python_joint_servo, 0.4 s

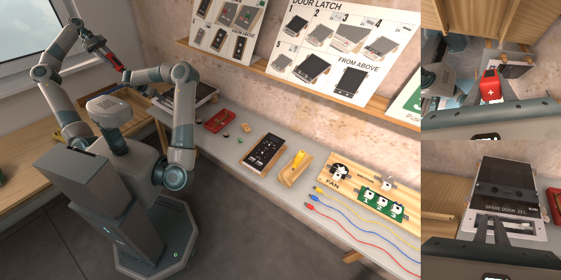R joints 132 -7 -103 96 -84 90 118, 563 114 955, 59 -23 -77, -36 -93 1, 17. L joints 141 52 -121 59 -24 106 -71, 568 396 1134, -1 -70 -71, 100 -2 0, 42. Torso joints 445. Base. Camera -307 -513 1654, 65 23 -72, 33 -94 0
right.servo_j([2.312, -0.121, -1.793, 1.670, -1.462, 1.562, 2.055])
right.gripper.move(0.017)
left.servo_j([2.458, 0.911, -2.106, 1.036, -0.412, 1.844, -1.239])
left.gripper.move(0.042)
torso.move(0.445)
base.move(0.000, 0.000, 0.000)

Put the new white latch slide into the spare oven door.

right.servo_j([2.284, -0.099, -1.777, 1.636, -1.428, 1.556, 2.008])
right.gripper.move(0.000)
left.servo_j([2.458, 0.910, -2.105, 1.032, -0.410, 1.847, -1.239])
left.gripper.move(0.032)
